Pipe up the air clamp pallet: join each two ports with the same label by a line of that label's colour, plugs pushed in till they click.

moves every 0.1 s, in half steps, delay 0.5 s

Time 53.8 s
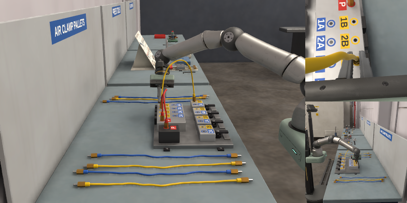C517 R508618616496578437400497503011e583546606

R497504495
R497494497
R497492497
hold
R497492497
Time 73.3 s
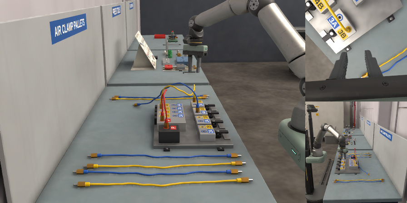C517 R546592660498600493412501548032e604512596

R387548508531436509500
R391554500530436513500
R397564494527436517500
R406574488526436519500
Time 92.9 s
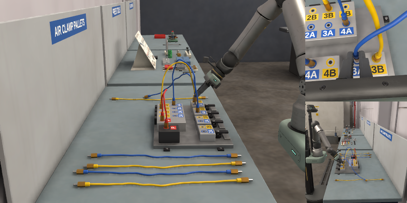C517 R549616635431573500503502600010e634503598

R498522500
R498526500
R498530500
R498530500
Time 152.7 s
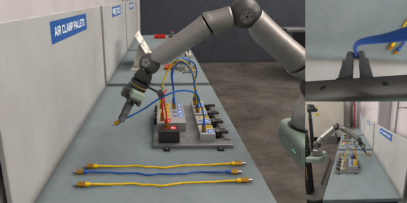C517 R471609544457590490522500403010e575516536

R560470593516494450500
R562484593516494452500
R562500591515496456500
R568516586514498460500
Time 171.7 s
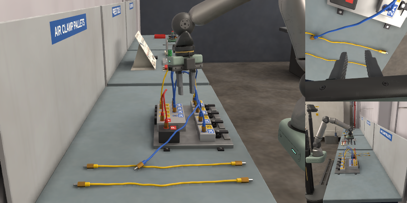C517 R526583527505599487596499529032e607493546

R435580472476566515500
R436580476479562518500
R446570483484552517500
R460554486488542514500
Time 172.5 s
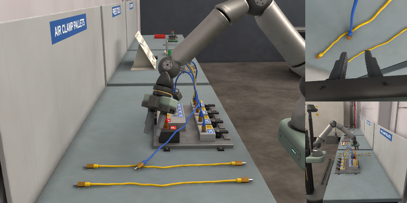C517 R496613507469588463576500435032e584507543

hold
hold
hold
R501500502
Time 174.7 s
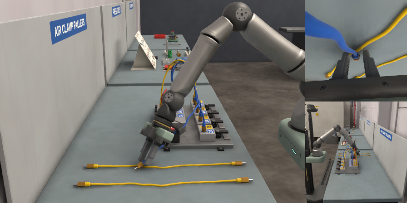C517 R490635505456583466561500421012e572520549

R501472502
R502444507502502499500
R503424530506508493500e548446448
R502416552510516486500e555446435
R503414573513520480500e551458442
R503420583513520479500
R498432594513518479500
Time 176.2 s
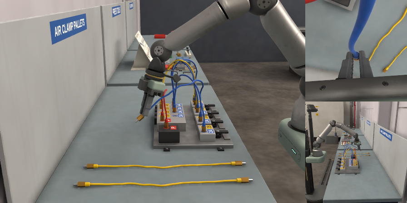C517 R490602537474596488542500409011e587506535

R530502606509520463500
R547516596508528457500
R563526579507534454500
R580534552505538452500
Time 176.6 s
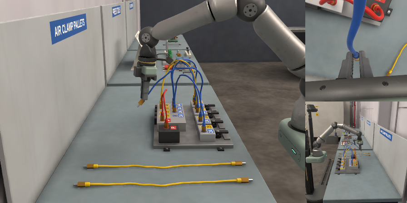C517 R490595562492600497533500406011e579512541

R592538526501540453500
R584544508497536460500
R570548500495528468500
R544548496497514479500
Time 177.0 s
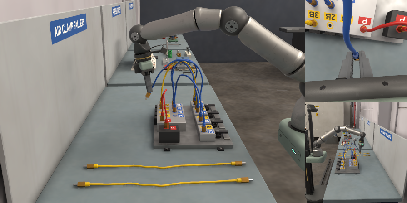C517 R497595586521598503517499401011e568525550

R524542495499504487500
R509524496499500494500
hold
hold
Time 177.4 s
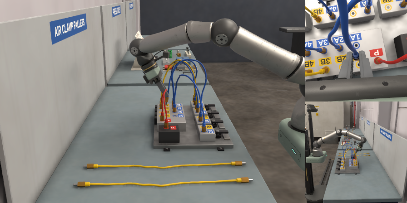C517 R516604593552585493487499401011e563534556

hold
hold
hold
hold
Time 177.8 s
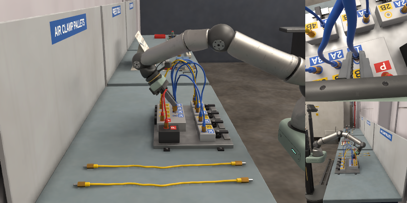C517 R523613592561578488480500402011e561538556

R498508501
R498514501
R500516502
R500514500
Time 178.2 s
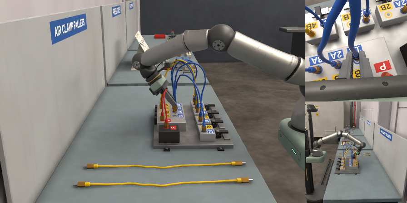C517 R522613592561578488481500402011e561538556

R500514500
R500514500
R500516500
R500520500
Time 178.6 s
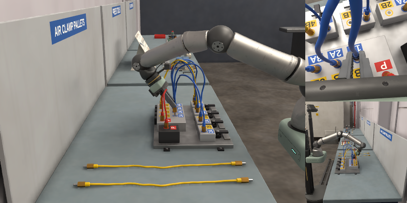C517 R522614593561578488481500402011e561539557

R502520500
R502524500
R502528500
R504530501
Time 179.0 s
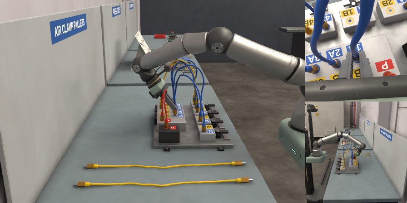C517 R522617593561578488481500402011e560541557

R504534499
R504532499
hold
R504532501
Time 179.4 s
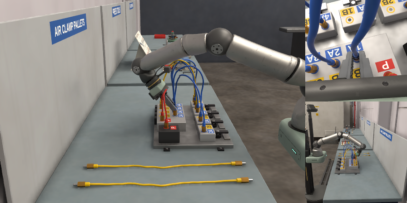C517 R522618593562578488481500402011e559542557

hold
hold
R504524501
R502514500
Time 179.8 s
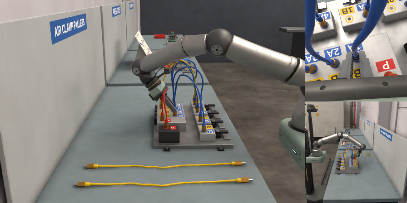C517 R522619593562578488481500402011e559543557

R502504500
R502496500
R502494500
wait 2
R500500500500500500500
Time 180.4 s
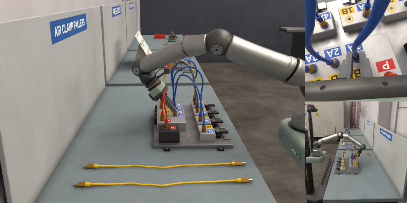C517 R522619593562578488481500402011e559543557

hold
hold
hold
R500500500500500500521
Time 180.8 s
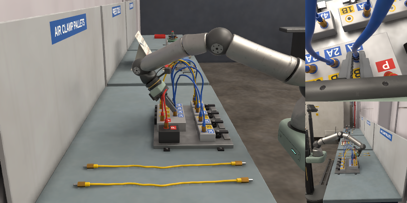C517 R522619593561579488481500402011e560541556

hold
hold
hold
R494490501
R483466504
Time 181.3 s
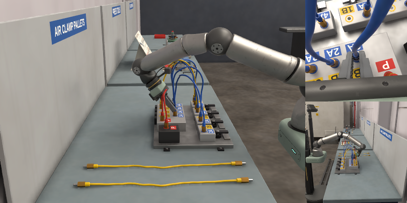C517 R522619593561579488481500402011e560541557

R469446507500496502500
R457432506501484506500
R452426503501468513500
R451420498501450521500
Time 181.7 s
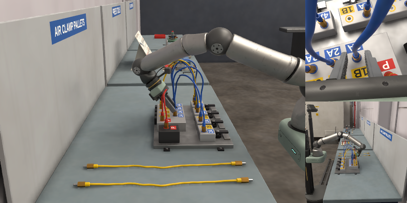C517 R522619593561579488481500402032e560541557

R457420490498438526500
R471424475495436528500
R489430462491436527500
R503436451488436526500
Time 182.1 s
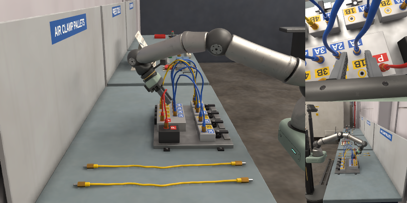C517 R516608594559580491486499401032e560542558

R514444442484436525500
R525454432482436522500
R535462424478436522500
R540468419475436517500
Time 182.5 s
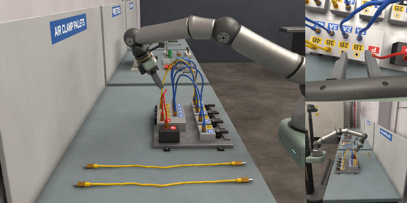C517 R506590591542590512529499404032e566529551

R544476418474438514500
R548486413471438509500
R553492410469436507500
R553500408470436503500
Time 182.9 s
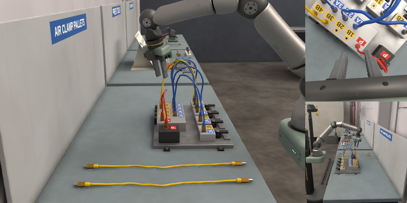C517 R509578578516597516572499430032e585506542

R553508408469436499500
R554516406468436494500
R553524408469436491500
R554532406472436489500
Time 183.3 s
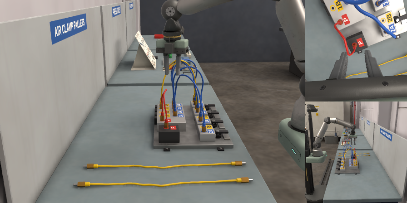C517 R519572560500600500596500473032e606493543

R549540407473436485500
R551546409476436482500
R548554411478436478500
R546560412481438477500
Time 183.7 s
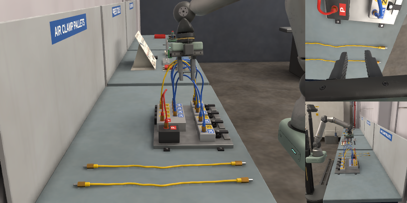C517 R531574539505597478597500523032e614490543

R543564416483438475500
R542568420486438474500
R541574423490440473500
R538578429494442474500
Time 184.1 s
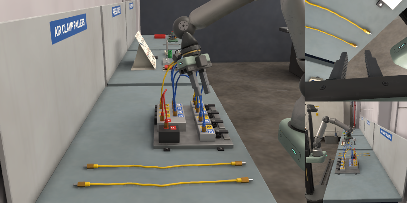C517 R543582518530590468575499567032e608492542

R535578432498444475500
R531578438500448475500
R528570445501452480500
R522554458502464484500
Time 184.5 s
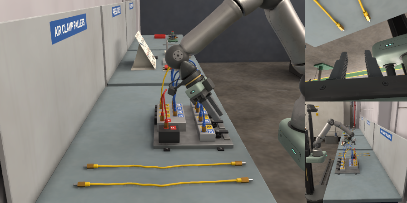C517 R553596499559578478535500594032e591502535

R517536471502476490500
R507518487501488496500
hold
hold
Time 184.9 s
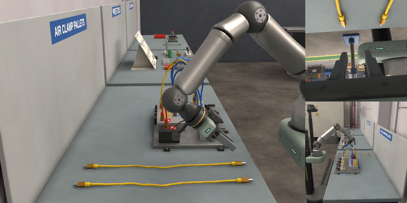C517 R561614484577563507491499600032e575521520

hold
R500516502499516504497
R501532504498532508495
R501542506498536510500
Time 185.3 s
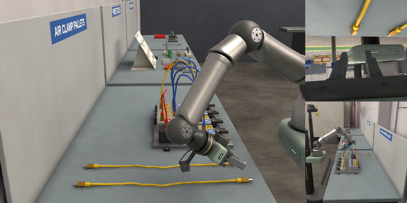C517 R564622477579556524471500596032e570532510

R501546504500532508500
R500546502499518504500
R500540502500506502500
R500524500
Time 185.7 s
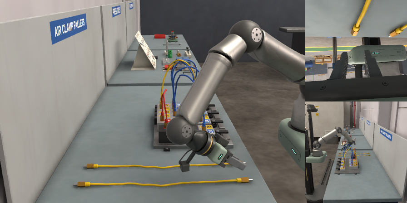C517 R564624478580557520476500597029e570532511

hold
hold
R500500500500500500473
hold
